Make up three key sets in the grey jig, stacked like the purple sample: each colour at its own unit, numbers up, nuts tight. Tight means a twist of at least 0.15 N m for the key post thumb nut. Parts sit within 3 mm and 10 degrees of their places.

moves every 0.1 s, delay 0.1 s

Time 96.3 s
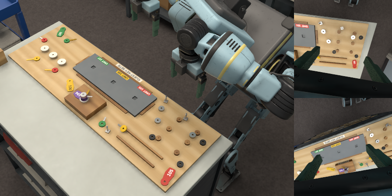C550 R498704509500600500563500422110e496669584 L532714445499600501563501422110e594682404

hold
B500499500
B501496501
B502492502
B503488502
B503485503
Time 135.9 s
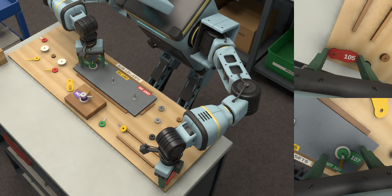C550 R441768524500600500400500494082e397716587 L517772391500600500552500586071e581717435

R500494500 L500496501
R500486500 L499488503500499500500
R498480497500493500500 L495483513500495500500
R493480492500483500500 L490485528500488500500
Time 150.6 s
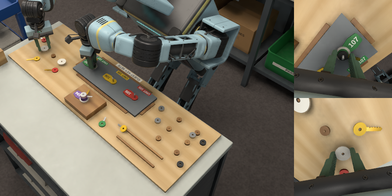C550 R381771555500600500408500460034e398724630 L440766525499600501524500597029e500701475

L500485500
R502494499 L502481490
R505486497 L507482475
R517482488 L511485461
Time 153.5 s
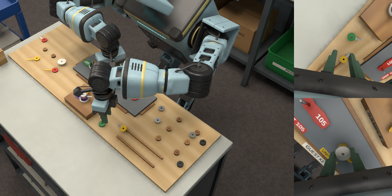C550 R465762501500600500408500460034e411710557 L462753441500600500524500597029e540703442

R500505500
R499505500
R499505500
R500505500
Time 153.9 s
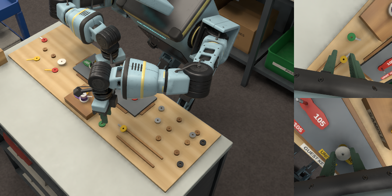C550 R465764501500600500408500460034e411711557 L462753441500600500524500597029e540703442

R501505500
R500505500
R500505500
R500506500
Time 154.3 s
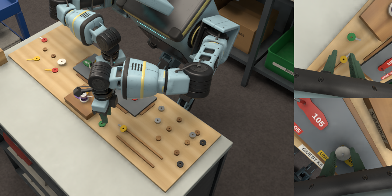C550 R465766501500600500408500460034e411712557 L462753441500600500524500597029e540703442

R500506500
R500505499
R500504499
R500503500
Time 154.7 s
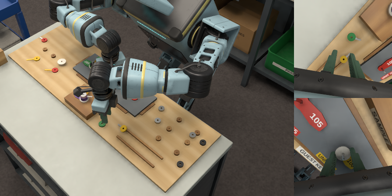C550 R465769501500600500408500460034e411714556 L462753441500600500524500597029e540703442

hold
hold
R500501500500500500510 L499503502500493500508
R500500500500500500508 L497507504500484500500
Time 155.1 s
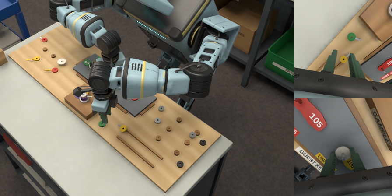C550 R465769501500600500408500460035e411714556 L462753441500600500523500597031e540703442

R500491500 L494511506501474500500
R498481501 L493513507501467500500e493498503
R491477504500497500500 L492515508500464500500e491497504
R481479509500494500500 L492515510500463500500e492500503
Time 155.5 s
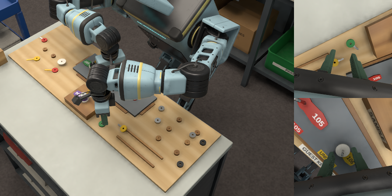C550 R464764501500600499409500460042e411712557 L460758444500600501481499598037e538703442

R465486516500490500500 L492515509500463500500
R452495520500486500500 L492514508500465500500
R446500523500484500500 L494511507500473500500
R445501524500483500500e480508546 L496508504500481500500
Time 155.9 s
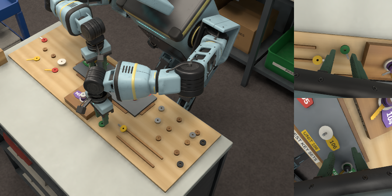C550 R447759508500600499417500445042e404711569 L456764448499600501434499575037e535704443

R445501525501483500500e484506546 L498504502500490500500
R445502524501483500500
R444503524500483500500
R444504524500483500500
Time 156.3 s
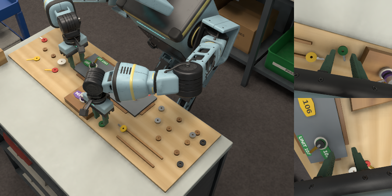C550 R423760519501600500434500425042e396715588 L456766448499600501425499566037e533705444

R445505524500483500500
R445504524500483500500e498505532
R444504523500483501500e500503528
R445504523500483501500e500503523
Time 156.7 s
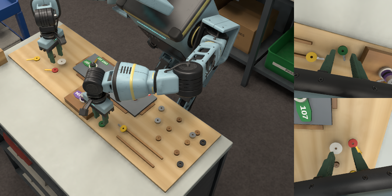C550 R398761530501600500455500411042e394719604 L456766448499600501425499567037e533704444

R450505522500484500500
R456504519499486500500
R468507513500490501500
R481509508500494501500
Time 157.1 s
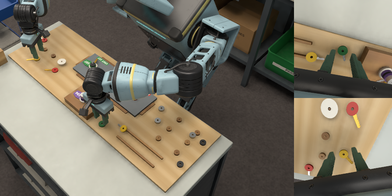C550 R378764539501600499475500403042e394721613 L456766448499600501425499567037e533704444

R491506503
R497502501
hold
hold
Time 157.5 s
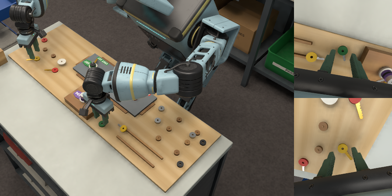C550 R374766540500600499479500402042e394722614 L456766448499600501425499567037e533704444

L500507500500499500500
L500514500500497500500
L500516500
L500514500
